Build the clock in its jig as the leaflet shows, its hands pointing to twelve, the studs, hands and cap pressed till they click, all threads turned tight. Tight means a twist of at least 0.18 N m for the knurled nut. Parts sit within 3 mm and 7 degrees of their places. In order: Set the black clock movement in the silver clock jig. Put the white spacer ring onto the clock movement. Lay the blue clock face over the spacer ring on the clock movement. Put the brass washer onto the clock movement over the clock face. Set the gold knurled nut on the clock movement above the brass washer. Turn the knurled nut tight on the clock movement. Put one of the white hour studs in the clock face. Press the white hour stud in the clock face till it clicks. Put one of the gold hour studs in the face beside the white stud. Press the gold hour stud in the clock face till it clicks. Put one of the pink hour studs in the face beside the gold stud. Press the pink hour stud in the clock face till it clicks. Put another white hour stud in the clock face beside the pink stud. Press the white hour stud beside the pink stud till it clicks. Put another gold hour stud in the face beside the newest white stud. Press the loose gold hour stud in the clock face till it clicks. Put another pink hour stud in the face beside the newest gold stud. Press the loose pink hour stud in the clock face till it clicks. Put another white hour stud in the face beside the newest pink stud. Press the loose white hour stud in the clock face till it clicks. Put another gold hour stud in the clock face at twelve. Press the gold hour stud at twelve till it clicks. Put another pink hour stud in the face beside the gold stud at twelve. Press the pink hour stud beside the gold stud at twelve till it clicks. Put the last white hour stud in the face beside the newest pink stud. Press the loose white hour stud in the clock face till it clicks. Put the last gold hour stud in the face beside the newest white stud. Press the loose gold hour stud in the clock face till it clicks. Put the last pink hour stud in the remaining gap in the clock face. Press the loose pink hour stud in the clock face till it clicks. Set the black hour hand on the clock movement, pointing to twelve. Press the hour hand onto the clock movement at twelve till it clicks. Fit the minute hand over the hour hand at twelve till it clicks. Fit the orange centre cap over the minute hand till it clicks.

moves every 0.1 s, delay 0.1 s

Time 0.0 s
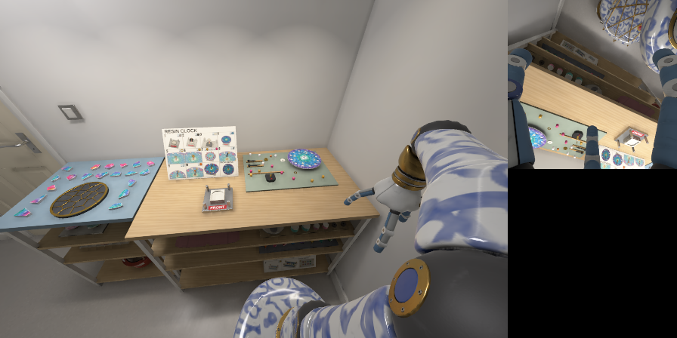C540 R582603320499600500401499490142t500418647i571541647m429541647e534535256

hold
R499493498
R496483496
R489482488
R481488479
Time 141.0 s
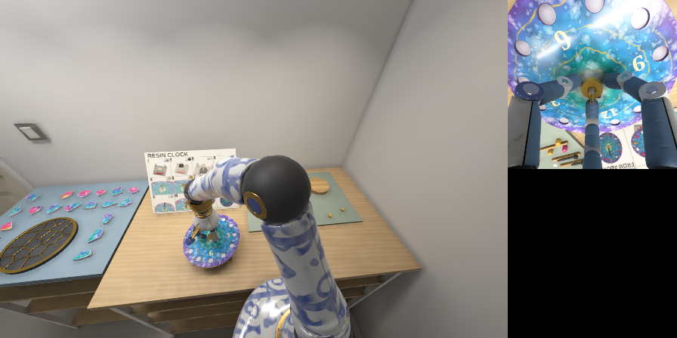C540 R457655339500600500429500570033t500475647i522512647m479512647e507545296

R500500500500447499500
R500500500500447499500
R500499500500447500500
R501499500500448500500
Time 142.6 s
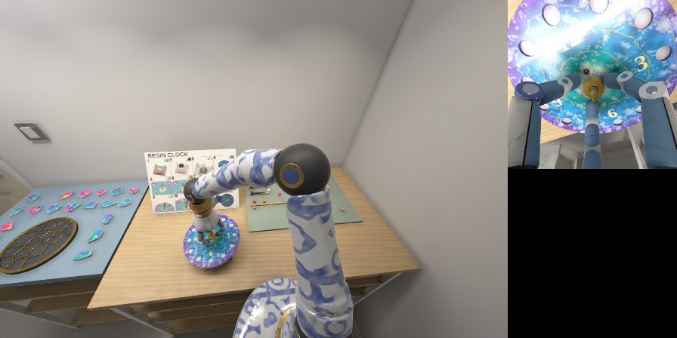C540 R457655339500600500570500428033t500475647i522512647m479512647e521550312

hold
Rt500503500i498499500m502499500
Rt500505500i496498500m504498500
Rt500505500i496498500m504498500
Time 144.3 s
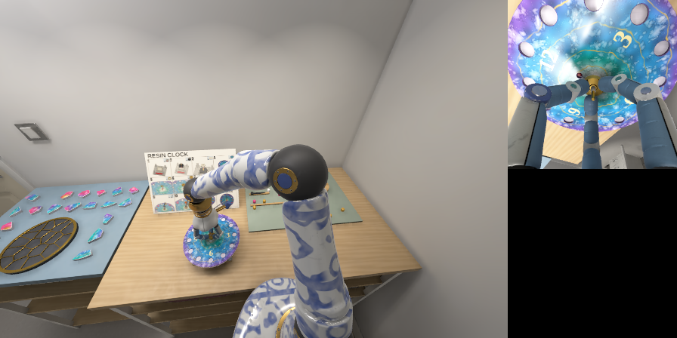C540 R457654339500600500503500400014t500487643i515508645m486506644e517548307

R500504500500551500500i477487485m522489485
R500505499499552500500t500515491i476487484m523489484
R500505499499551500500t500516491i475486483m524488483
R500505499500551500500t500517490i474486482m525488482
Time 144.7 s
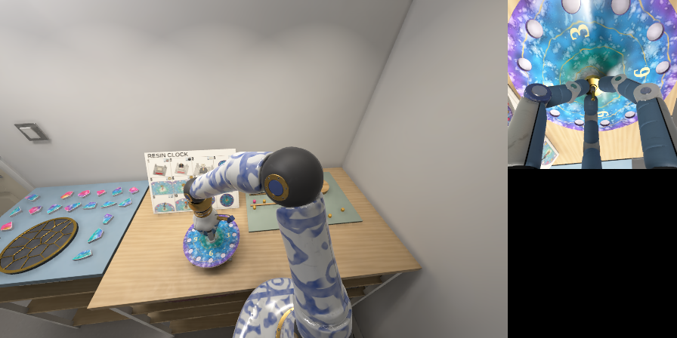C540 R457654339500600500434500425014t500487643i515508645m486506644e513546303

R500505499500552500500
R500505499499552500500
R500505499499552500500
R499505499500552500500
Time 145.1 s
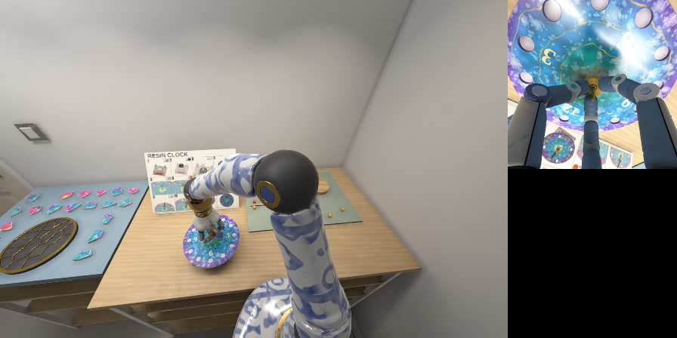C540 R457654339500600500401500489014t500487643i515508645m486506644e510546300

R499505499500551500500
R499505499500551500500
R499505499500552500500
R499505499500551500500
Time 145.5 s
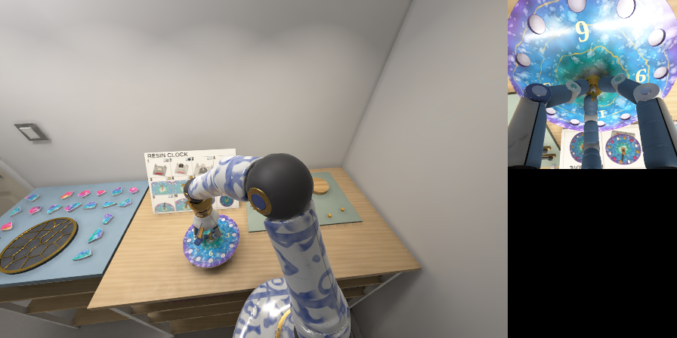C540 R457654339500600500420500561014t500487643i515508645m486506644e508545297

R499505499500549501500
R498505500500532500500
hold
hold
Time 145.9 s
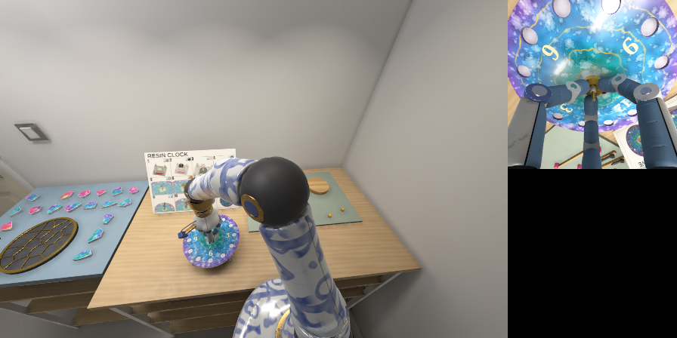C540 R457654339500600500471500596014t500487643i515508645m486506644e505545295

hold
R499505500501520500500
R499505500501536500500
R498505500500528500500
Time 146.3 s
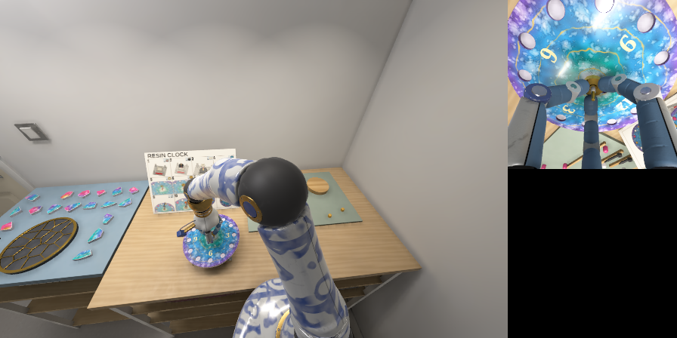C540 R457654339500600500483500599014t500487643i515508645m486506644e505545294

hold
hold
hold
R499505501501520500500
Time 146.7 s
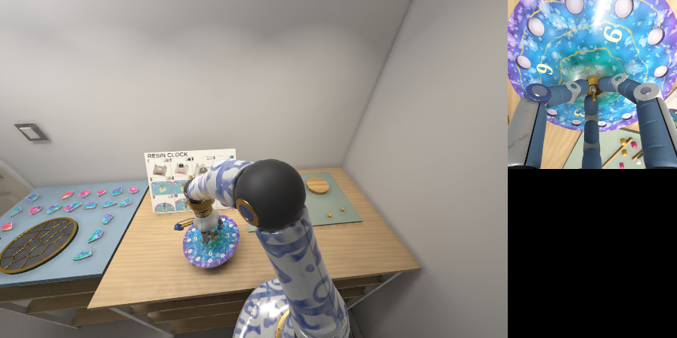C540 R457654339500600500507500600014t500487643i515508645m487506644e504545293

R499505501501537500500
R498505501500529500500
hold
hold
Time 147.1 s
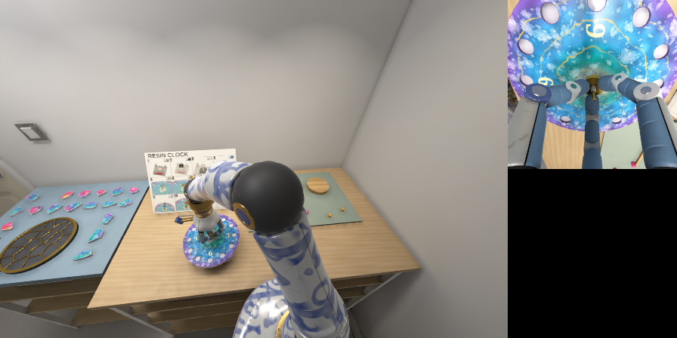C540 R457654339500600500539500592014t500487643i516507645m488507644e503545292

hold
R498505502501521500500
R498505502501537500500
R498505502500529500500
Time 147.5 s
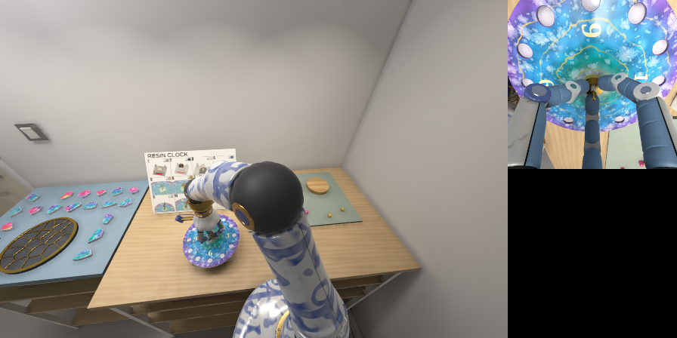C540 R457654339500600500550500587014t500487644i516507645m488507644e503545292

hold
hold
R497505503
R497505503500505500500
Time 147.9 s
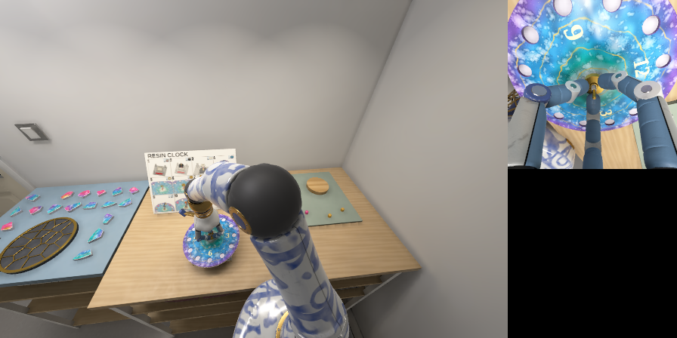C540 R458654339500600500569500573014t500487644i518506645m490507644e502545291

R497505503500521500500
R497505503500535500500
R498505503500528499500i470489481
R499505504500513499500
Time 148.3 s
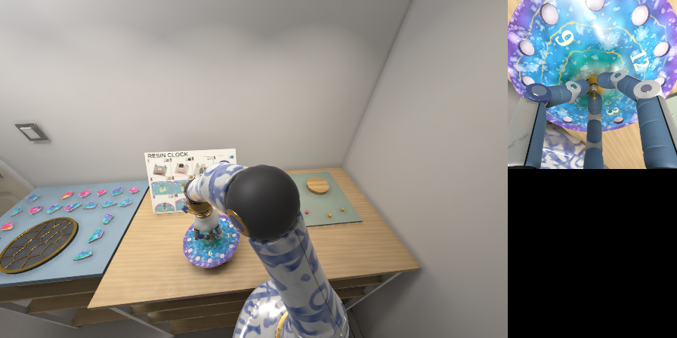C540 R457654339499600500585501553014t500488643i519504645m491510644e501545290

hold
hold
R499504503501501500500i471490482m521484483
R499503503t500510494i477493487m515487489
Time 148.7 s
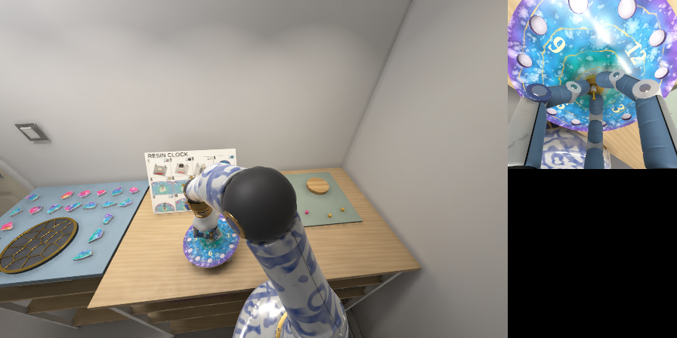C540 R457654339500600499590500544014t500488643i519502645m491511644e501545290

Rt500497500i492502497m500496498
Rt500488503i503509501m489503502
Rt500486504i506510502m487503503
Rt500485504i509510503m486503503
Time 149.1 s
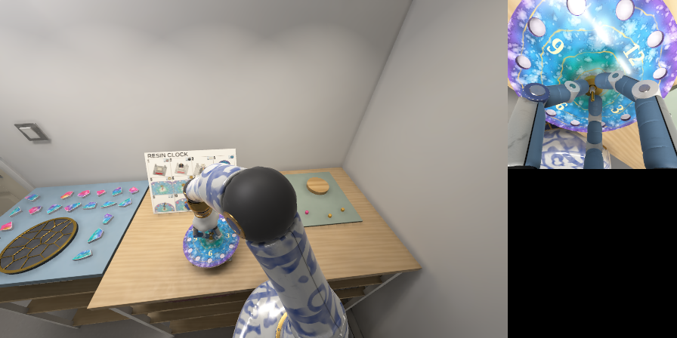C540 R457654339500600500590500544016t500486643i516504644m488511644e501545289

Rt500493502i504505502m492501502
Rt500499501m498500501
Rt500502500i499500500m501500500
hold
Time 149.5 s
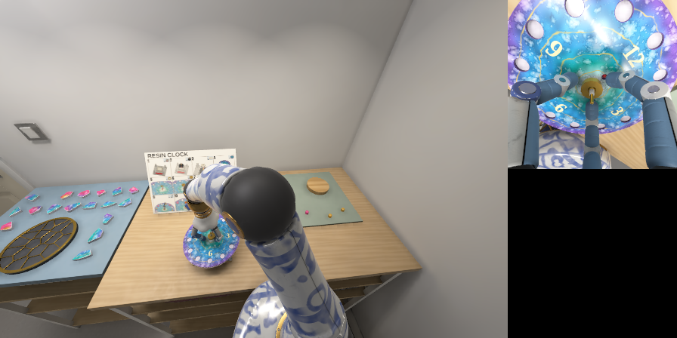C540 R457655339500600500590500543038t500473647i523513647m476513647e501545289

hold
R500500500500482500500
R500500500500464500500
R500500500500456500500
R500500500499456500500
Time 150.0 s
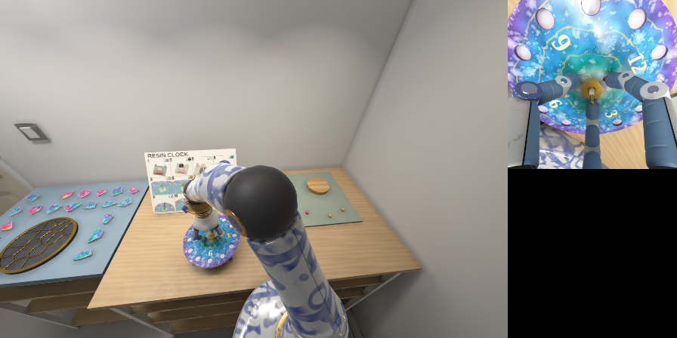C540 R457655339500600500576500565037t500474647i523513647m477513647e502545290

R500500500499456500500
R500500500500459500500t500503500i497499500m502499500
R500500499500474500500t500505500i495498500m504498500
R500500500500490500500t500505500m504498500
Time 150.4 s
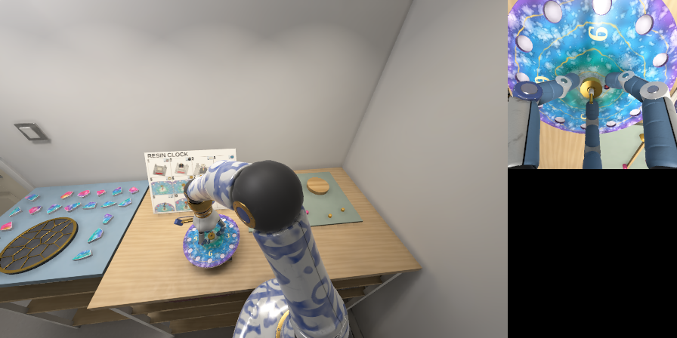C540 R457655339500600500523500597036t500475647i522513647m477513647e504545293

R500500500t500505500i495497500m504497500
Rt500504500i496497500m504497500
Rt500501500i499499500m502499500
Rt500508496i491495495m509495496
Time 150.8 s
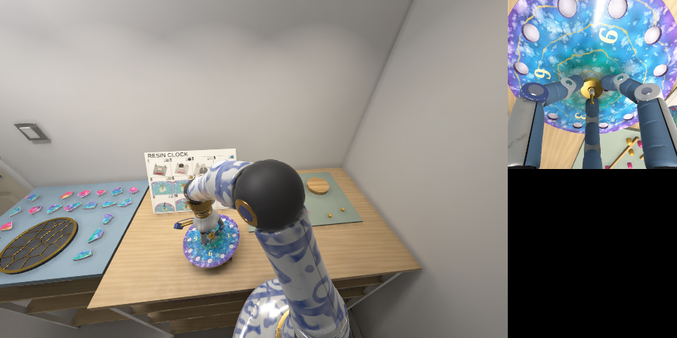C540 R457655339500600500514500599025t500480647i517510647m482510647e504545293

Rt500514493i483490490m516491491
R500500500500503500500t500516492i481489488m518490489
R501501500500519500500t500516492i480489488m519489488
R501501500500534500500t500517491m519489488
R500501500500526500500i479491488m518487489
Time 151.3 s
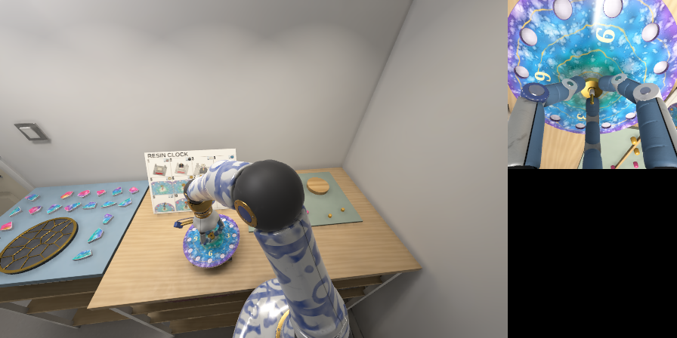C540 R457655339500600500526500597020t500482646i516507645m485510645e504545293

R500502500500510500500t500518491i474492486m519483487
R501504500t500512494i479493488m517486488
Rt500512494m518485488
R501504500500502499500t500513493i478493487m519485487
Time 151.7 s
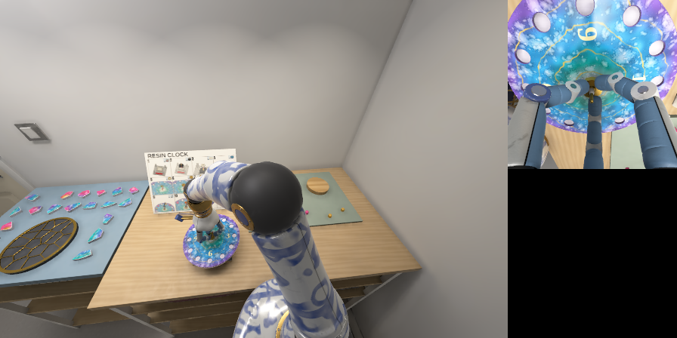C540 R457655339499600500547500588014t500487643i515503644m487512645e503545292

R501504500500510499500t500514493i477492486m520484486
R501504500500517500500t500515492i476492485m521484485
R500504500500514500500i474492484m521483484
Rt500516491i473492483m520482483
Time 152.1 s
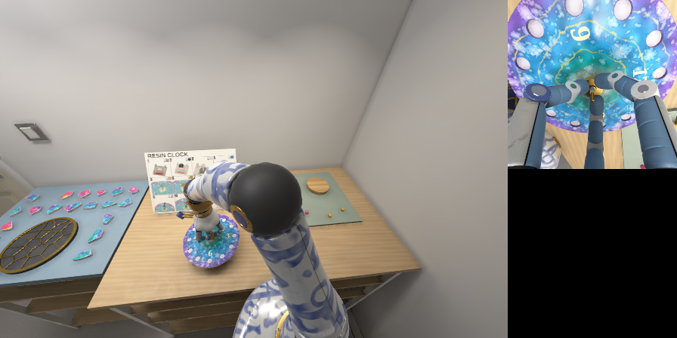C540 R457654339499600500560500580015t500487643i517502644m490513645e503545291

Rt500517490i471492482m520481482
Ri471491481m521480481
Rm521481482
R500503501t500511494i478494488m515485488
R500502501t500500499i491502497m502492497
Rt500488503i505509502m489499502
Rt500486503i507511502m487500502
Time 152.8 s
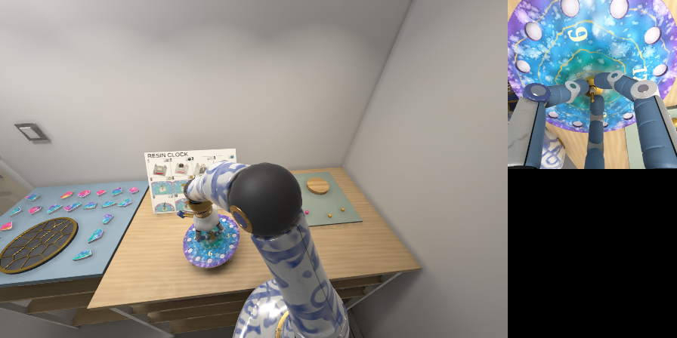C540 R457654339500600500561500579015t500486643i517501644m490513644e503545291

Rt500485504i509513503m487503502
Rt500488504i505507502m492502502
Rt500498501i501502501m498500501
Rt500502500
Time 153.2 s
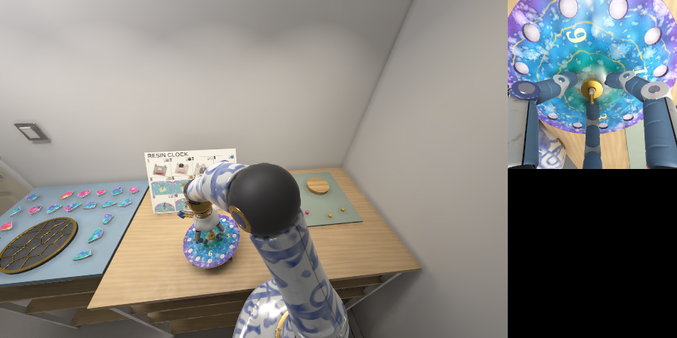C540 R457655339500600500562500579040t500470647i524514647m476514647e503545291

R500497500
R500493500
R501482501t500501500
R503472504t500504500i497498500m504498500
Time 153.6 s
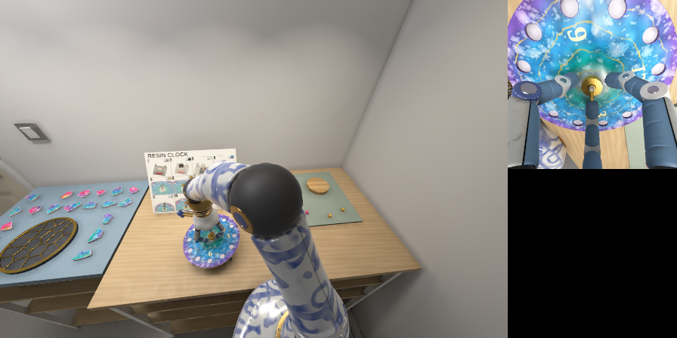C540 R457653339500600500562500579037t500473647i523513647m477513647e503545291

R510469512t500504499i496498499m505498499
R519473522501499501500t500512495i486492493m515492493
R529484533502498501500t500502499i499499499m502499499
R535495539502498501500t500508497i490494496m510494495
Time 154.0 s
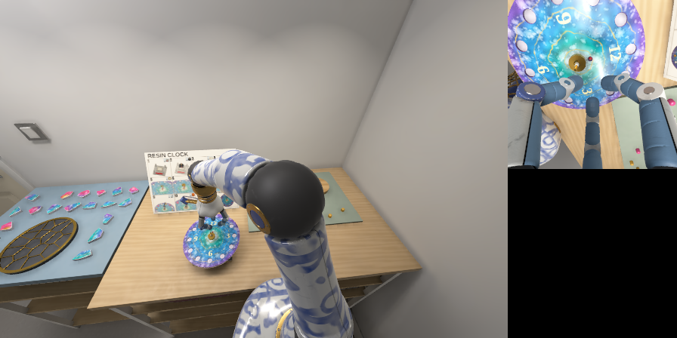C540 R465641348498600502561500580017t500482644i514508643m487508643e510542289

R537500543502498501500t500497502i504502503m495503503
R539501545502498501500t500504499i494497498m506496498
R539503544503497501500t500496502i505503503m494503503
R538504543503497501500e502508520
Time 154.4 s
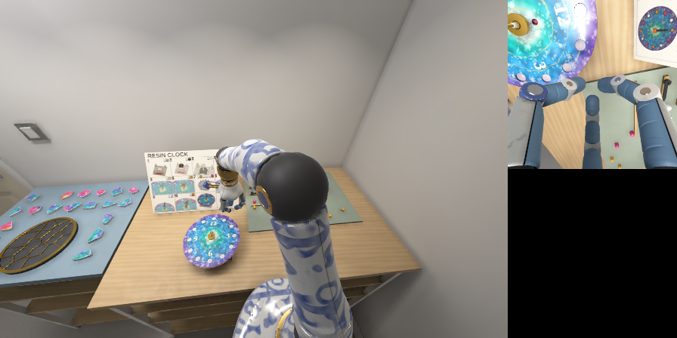C540 R479641364497600504558499581015t500483645i513507644m488507644e512543295

R538504543503498501500t500496502
R538505543503498501500
R539507544503498501500
R538509543503498501500
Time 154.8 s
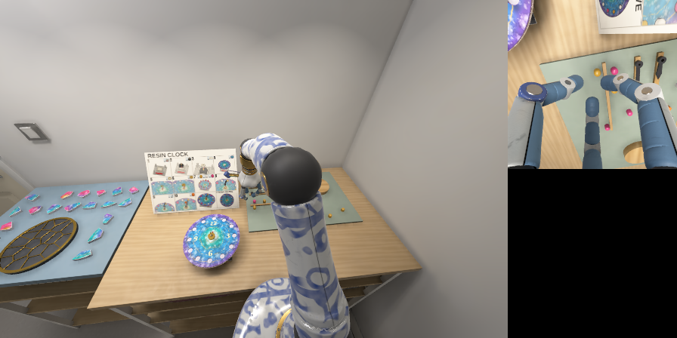C540 R495643383495600507555497583025t500479647i517510646m483510646e514547305

R537511542503498501500
R536512541503498501500
R536513542503497501500
R537514542503497501500
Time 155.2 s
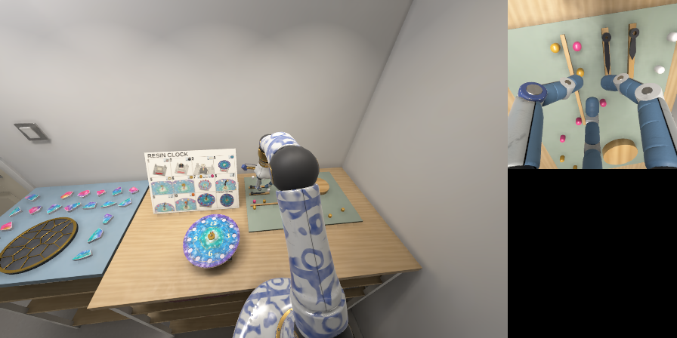C540 R511647401493599510553495585025t500479647i518510646m482510646e518555318

R537516542503498501500
R536517541504498501500
R536517541504498501500
R536516541503498501500
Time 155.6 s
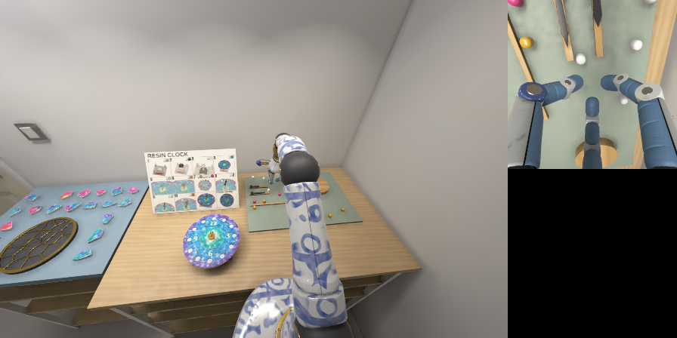C540 R526654419491599514549493587025t500479647i518510646m482510646e526567332

R536516542503498501500
R533516540504498501500
R521511525
hold
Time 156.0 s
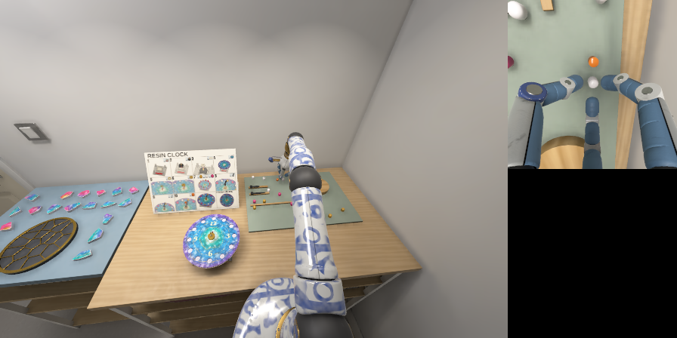C540 R541661436489598516547491588025t500479647i518510646m482510646e537589344

hold
hold
R501508500
R502514499
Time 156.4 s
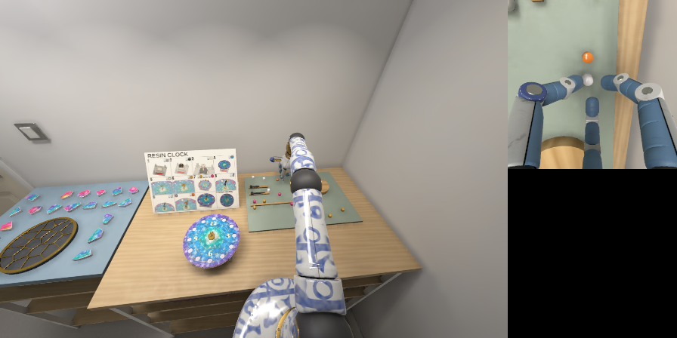C540 R541661437489598518547490588025t500479647i518510646m482510646e538593346

R502514499
R501510499
R500508500
R500507500
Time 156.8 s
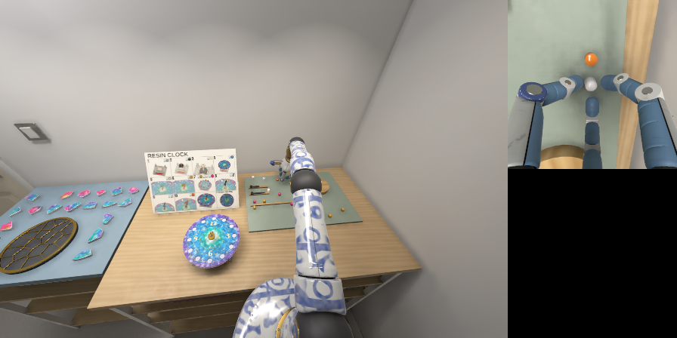C540 R542667436489598518547490588025t500479647i518510646m482510646e538594346

R500505500
hold
hold
Rt500503500i498499500m502499500
Rt500505500i496498500m504498500
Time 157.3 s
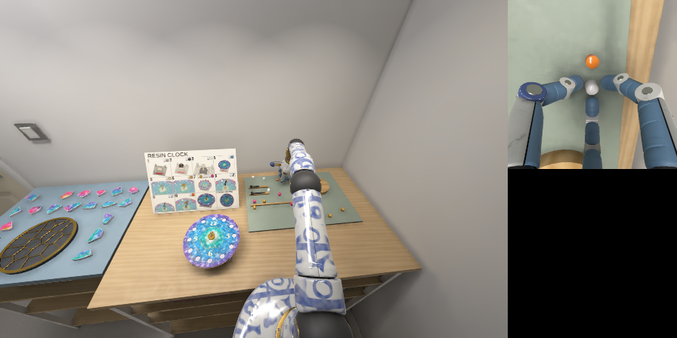C540 R542669437489598518547489588025t500479647i518510646m482510646e538594346

Rt500505500
Rt500505500i496498500m504498500
Rt500505500i496498500m504498500
Rt500505500i496497500m504498500
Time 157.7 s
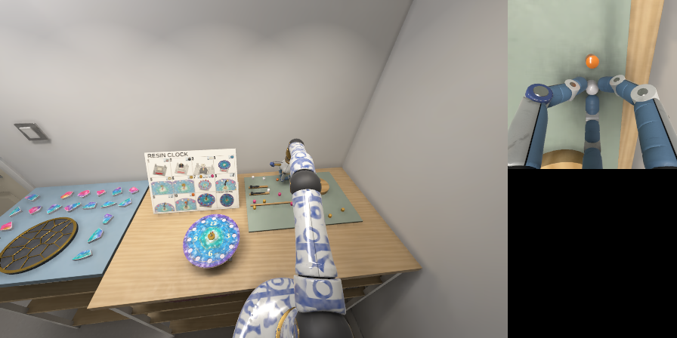C540 R542669437489598518547489588015t500485647i513508647m486508646e538594346

Rt500501500i498499500m499500500
Rt500504498i495497497m505497497
Rt500508496i490494494m510494494
Rt500509495i489493493m512493493
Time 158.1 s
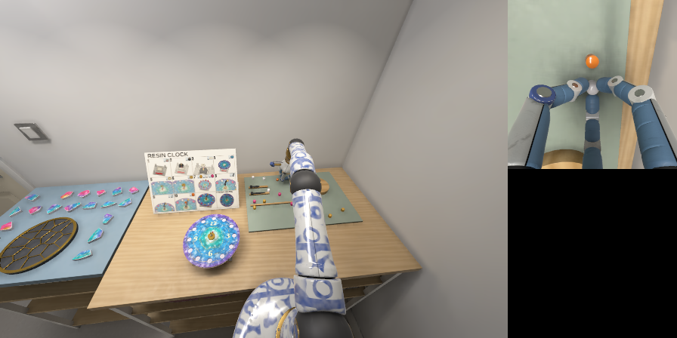C540 R542669437489598518547489588012t500487647i512507647m487507646e538594346

Rt500509495
hold
Ri489494494
hold
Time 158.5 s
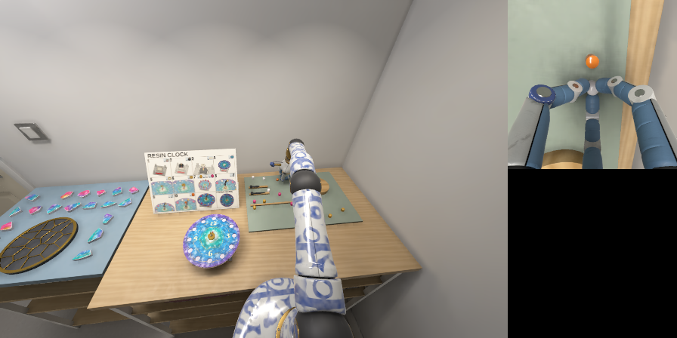C540 R542669437489598518547489588010t500488646i511507646m488507646e538594346

Ri488493493
R500497499t500509495m512493493
R498486497
R494475492500499500500t500510495
R486475478500496500500
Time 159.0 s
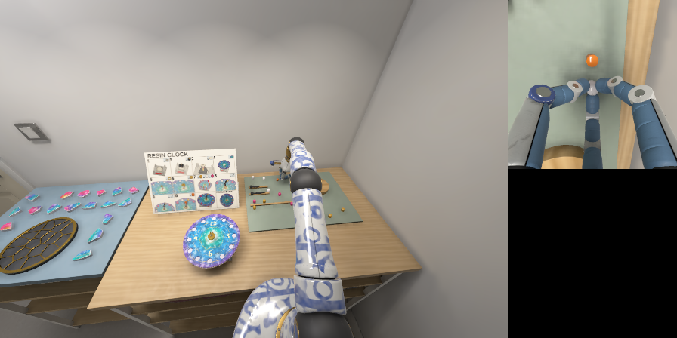C540 R541665436489598518547489588010t500488646i511507646m488507646e538592345

R477480463499494500500
R472484455499493500500
R471486454499493500500
R472488454499493500500
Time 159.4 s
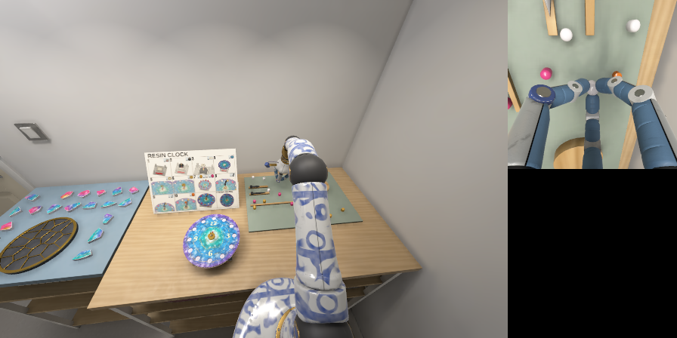C540 R532657420487598517539489591010t500488646i511507646m488507646e533572335

R472488455499493500500
R471488455499493500500
R471489455499492500500
R471490454498492500500
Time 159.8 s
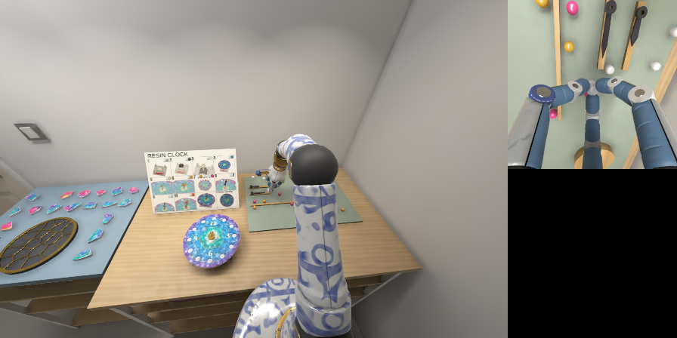C540 R520652401486598516530489595010t500488646i511507646m488507646e529555320

R471491454498493500500
R471493454499493500500
R471494454499493500500
R471495454499493500500
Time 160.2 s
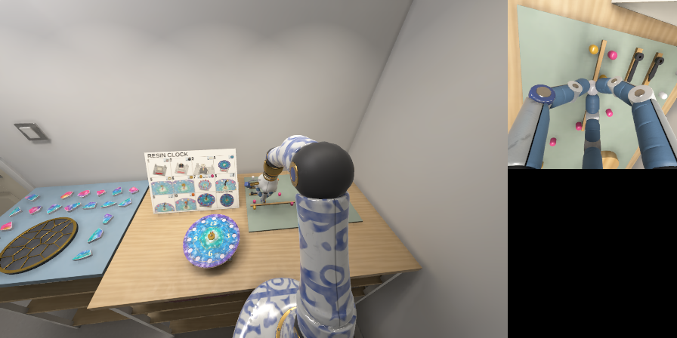C540 R508649381485598514519489598010t500488646i511507646m488507646e526546306

R471496454499493500500
R471497454499493500500i487493492
R470498454499493500500
R471500454499493500500
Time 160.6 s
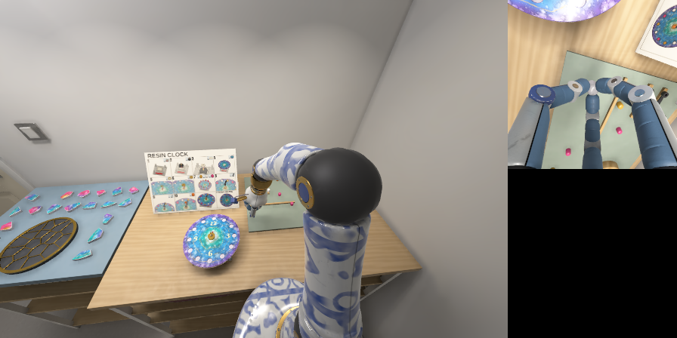C540 R496647361484598512509489599010t500488646i511507646m488507646e525540292

R471501454499493501500
R471501454499493501500
R471502454499493501500
R471502453499493500500
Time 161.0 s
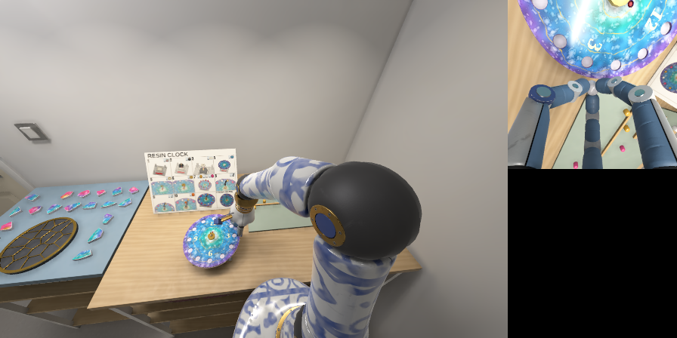C540 R483648341482598510499489599010t500488646i511507646m488507646e526537281

R472503455500493500500
R476507462500494501500
R482511472499495501500
R490508485
